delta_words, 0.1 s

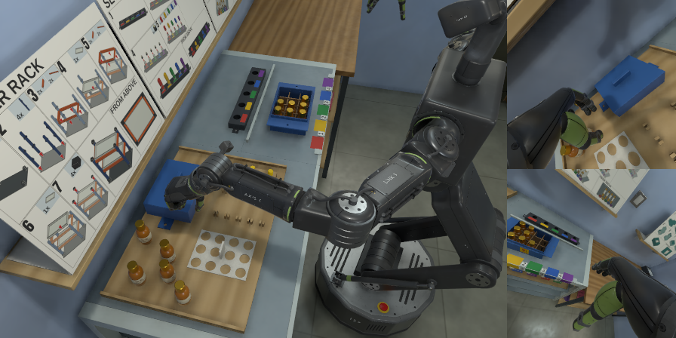R 461 611 1261, 0 100 0, -88 0 48, 96, tips 15 -12 123, 21 106 124, 4 106 125, -13 107 122, -28 104 102. L -173 803 581, 1 100 1, 94 -1 -35, 38, tips 15 -20 125, 24 -73 125, 7 -73 125, -10 -40 66, -22 -39 60. Base. Camera 1778, 0 75 66, 100 0 0

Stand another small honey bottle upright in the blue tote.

R right 0 tipaway 0 L left 31 down 2 near 44 ccw 2 open 1t500500500i500500500m500500500r500500499l500500500 B500500500
